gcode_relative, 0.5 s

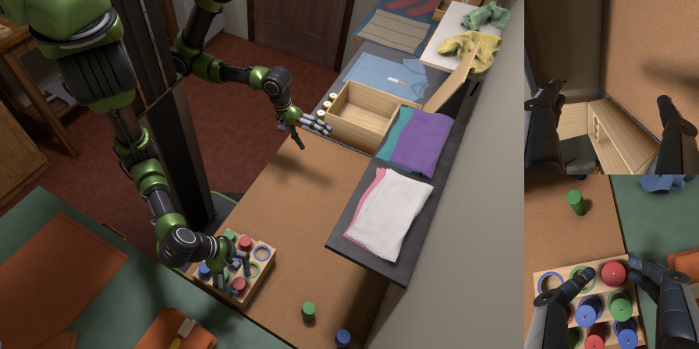R 411 -312 938, 50 -7 -87, -12 -99 0, 46, tips 0 -32 145, 12 31 147, -12 31 147. L 375 213 1001, 84 0 -54, -54 0 -84, 126, tips 0 75 145, 12 -75 147, -12 -74 147. Base. Camera 647 -572 1909, -31 50 -81, 86 51 -1

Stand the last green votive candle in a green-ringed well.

T1 G91 G1 X70.0 Y20.2 Z3.4 A1.7 B8.4 C-7.8 S46.3
